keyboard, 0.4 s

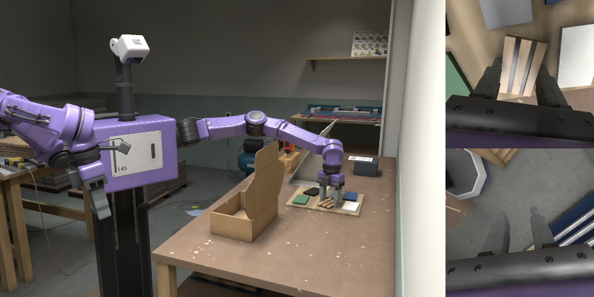R -288 332 797, 15 98 9, 52 0 -86, 34. L 419 551 1371, 0 100 0, 68 0 -73, 51. Base. Camera 574, 0 23 97, 100 1 0

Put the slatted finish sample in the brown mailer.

L> a3 r17 w3 x6
